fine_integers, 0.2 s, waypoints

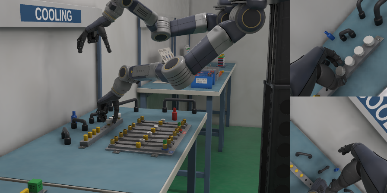R 645 17 350, 0 0 -100, 100 0 0, 96, tips 15 -12 123, 23 106 124, 6 106 125, -10 40 66, -21 39 60. L 600 -50 46, 1 0 -100, -88 48 0, 35, tips 15 -22 125, 24 -72 125, 6 -72 126, -10 -40 66, -21 -39 59. Base. Camera 379 1584 440, 4 -98 -18, -100 -4 0
64512,1718,34971,-22206,-22210,34,9600,1505,-1228,12299,2323,10555,12429,611,10631,12533,-976,4050,6634,-2108,3899,5997,59966,-5014,4564,-16017,26965,-31,3515,1515,-2181,12469,2412,-7178,12549,632,-7215,12577,-994,-4009,6594,-2124,-3922,5925,0,0,0

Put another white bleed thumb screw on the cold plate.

64508,1739,34973,-22211,-22214,23,9191,1505,-428,12399,2323,9455,12529,611,9831,12533,-978,4053,6620,-2062,3892,6007,59985,-5079,4562,-15832,27068,-16,2768,1515,-2781,12469,2412,-6678,12549,632,-6615,12577,-1007,-4097,6451,-2101,-3890,5850,-1,0,-2
